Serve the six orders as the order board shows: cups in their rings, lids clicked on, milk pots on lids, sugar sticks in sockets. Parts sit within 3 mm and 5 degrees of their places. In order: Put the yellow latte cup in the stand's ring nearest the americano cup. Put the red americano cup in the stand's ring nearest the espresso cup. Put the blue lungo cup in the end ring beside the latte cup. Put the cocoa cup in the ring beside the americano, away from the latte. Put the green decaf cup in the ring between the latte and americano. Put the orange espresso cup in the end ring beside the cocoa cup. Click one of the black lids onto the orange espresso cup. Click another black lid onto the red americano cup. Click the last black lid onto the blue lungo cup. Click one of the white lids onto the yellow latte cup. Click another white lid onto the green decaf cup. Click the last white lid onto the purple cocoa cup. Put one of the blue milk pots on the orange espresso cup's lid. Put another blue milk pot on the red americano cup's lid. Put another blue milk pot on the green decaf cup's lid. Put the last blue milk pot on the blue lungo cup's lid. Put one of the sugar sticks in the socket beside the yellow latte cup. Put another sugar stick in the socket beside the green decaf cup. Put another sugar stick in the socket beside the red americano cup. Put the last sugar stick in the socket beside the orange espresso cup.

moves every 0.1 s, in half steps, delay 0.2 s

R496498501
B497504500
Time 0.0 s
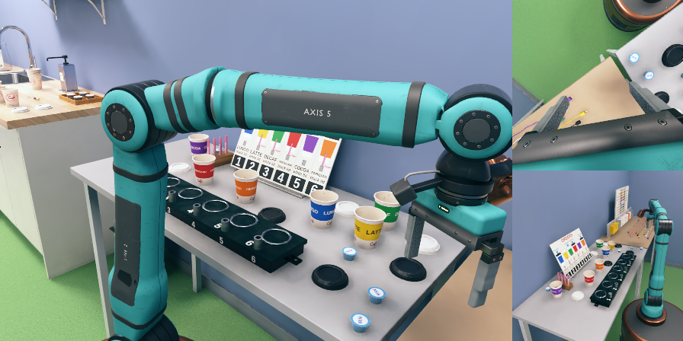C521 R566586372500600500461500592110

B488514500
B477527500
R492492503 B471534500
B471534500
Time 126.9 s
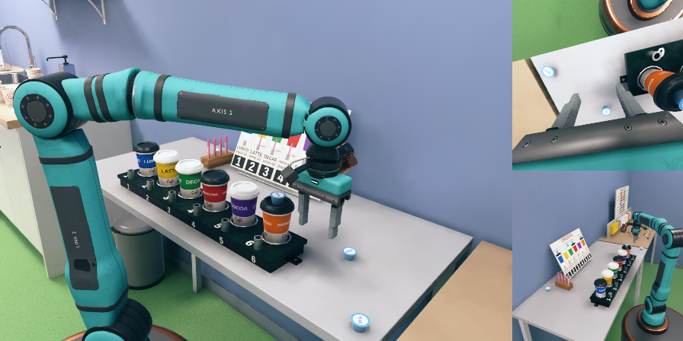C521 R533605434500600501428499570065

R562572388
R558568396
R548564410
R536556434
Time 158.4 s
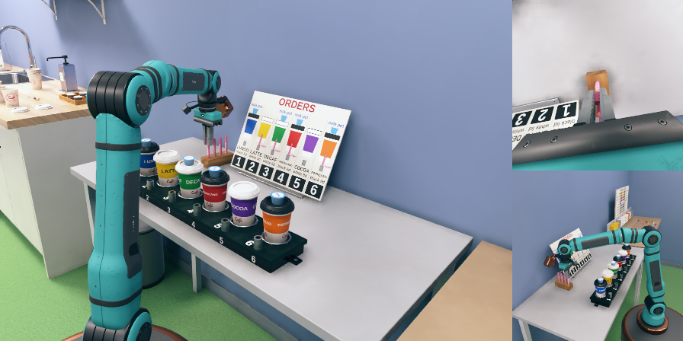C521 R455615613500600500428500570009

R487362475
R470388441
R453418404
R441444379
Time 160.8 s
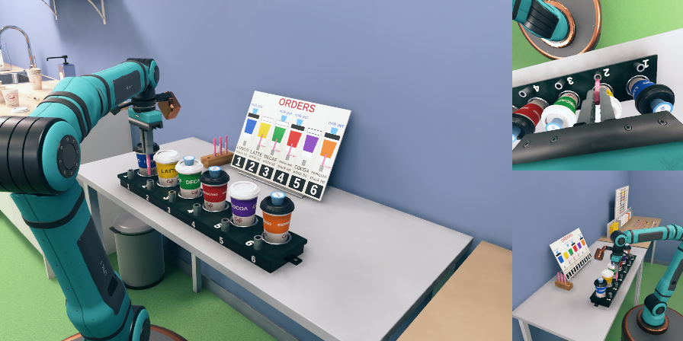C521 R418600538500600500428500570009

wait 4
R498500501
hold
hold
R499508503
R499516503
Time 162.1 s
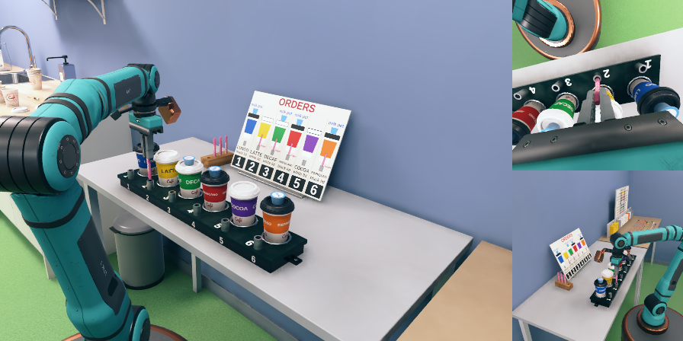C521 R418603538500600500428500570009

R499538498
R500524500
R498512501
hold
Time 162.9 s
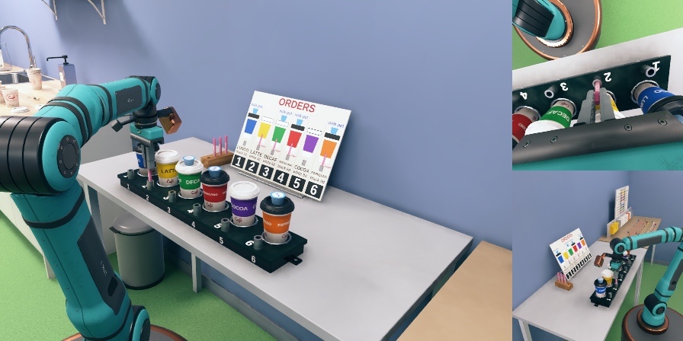C521 R418611538500600500428500570009

hold
R498494501
R498476501
R500452500
R502420506
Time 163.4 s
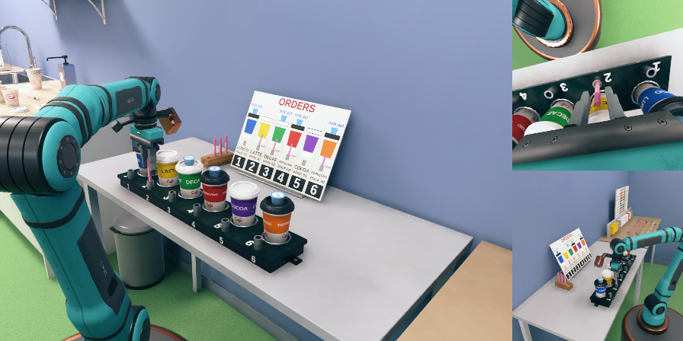C521 R418611538500600500428500570028

R509400518
R525412553
R545442588500500500507
R558474615
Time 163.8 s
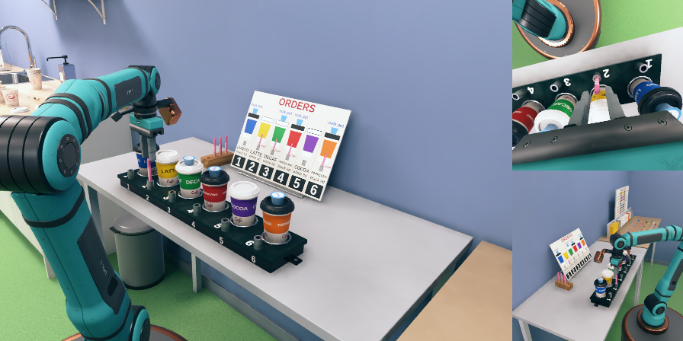C521 R419602539500600500428500570028

R568492629
R568500631
R568506631
R568512629
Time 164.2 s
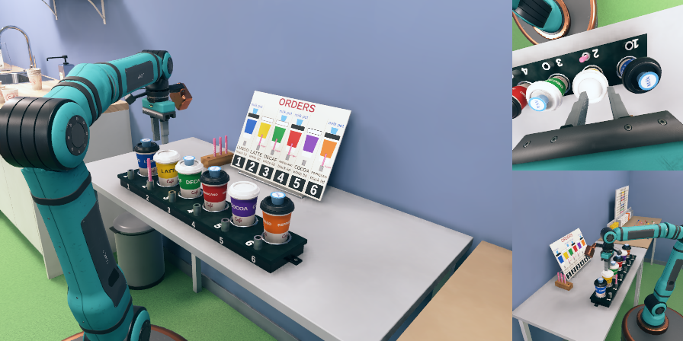C521 R427595554500600500428500570035

R568516629
R568518629
R568518629
R568520629
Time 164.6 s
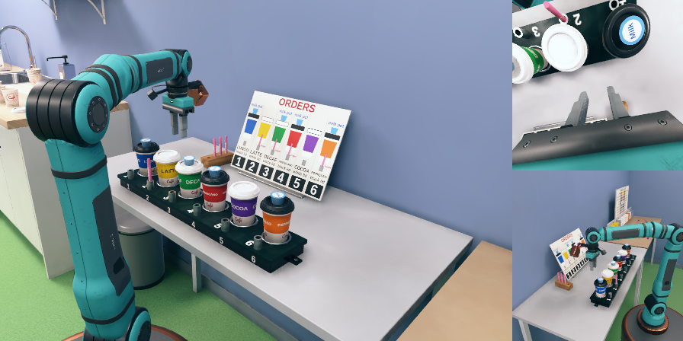C521 R437596575500600500428500570035

R570520628
R569520626
R566520625
R559520611
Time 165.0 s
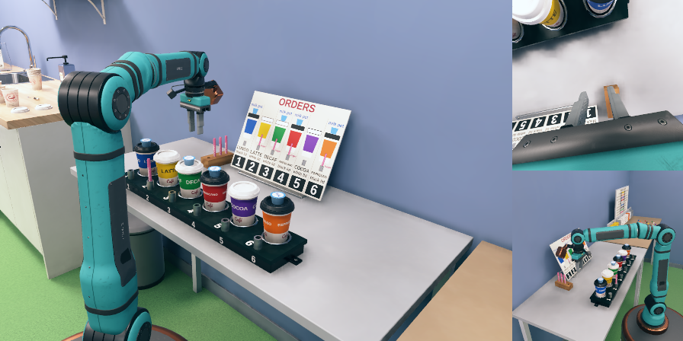C521 R448599595500600500428500570035

R548522593
R532524559
R517526530
R505520509
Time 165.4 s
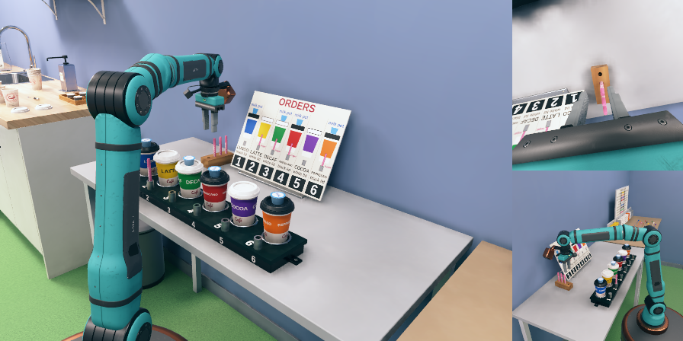C521 R458603614500600500428500570035

hold
hold
R499498498
hold
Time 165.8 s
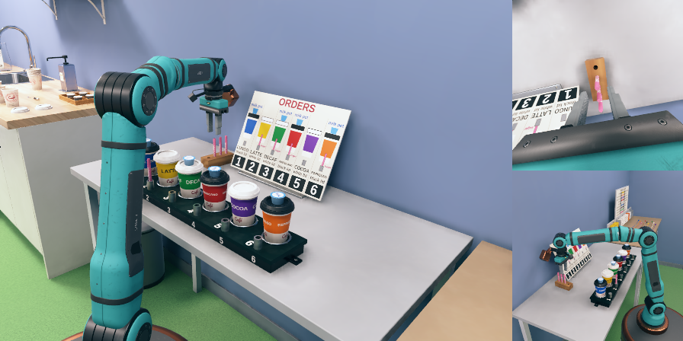C521 R460607618500600500428500570035

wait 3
R499496496
hold
hold
R501518496
R501542496
R501562496
R499566498
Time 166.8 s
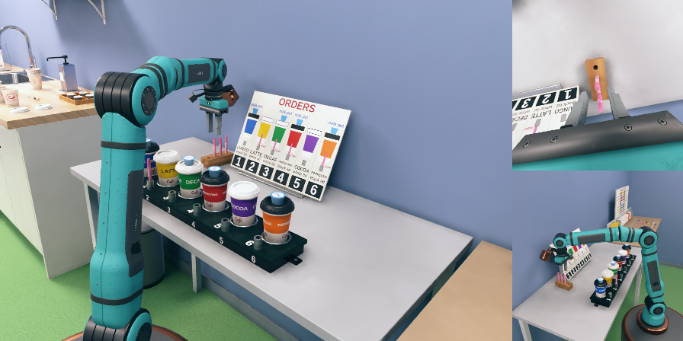C521 R460607618500600500428500570035

R499550498
R499530498
hold
hold
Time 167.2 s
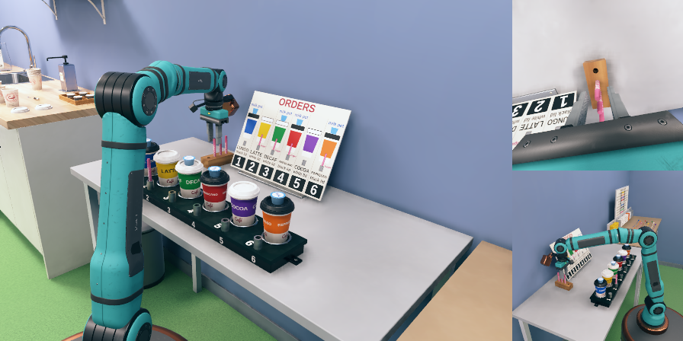C521 R461617618500600500428500570035

R499500498
R499498498500500500473
hold
hold
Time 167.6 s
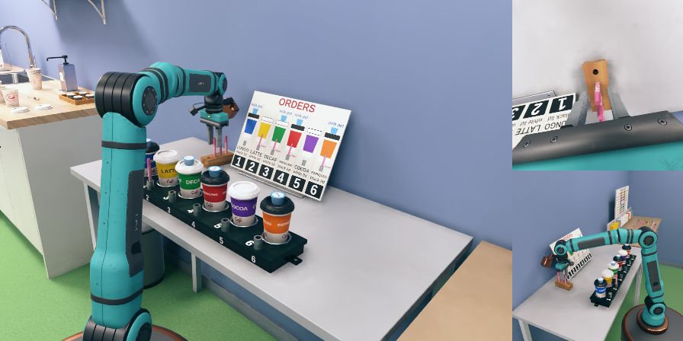C521 R461619618500600500428500570035

hold
R499496496500500500497
hold
R499494498
R499476498
R499452498
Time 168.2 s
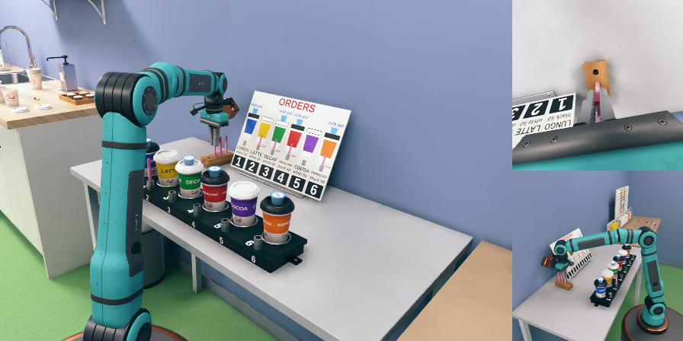C521 R461619618500600500428500570009

R499414496
R499384496
R499360496
R497356491
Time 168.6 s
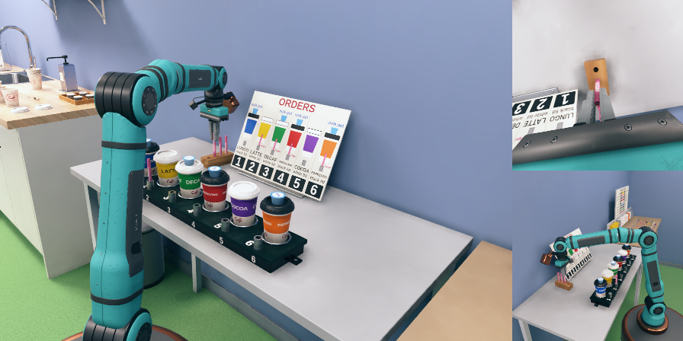C521 R461611618500600500428500570009

R490374461
R483400423
R475430388
R471452366
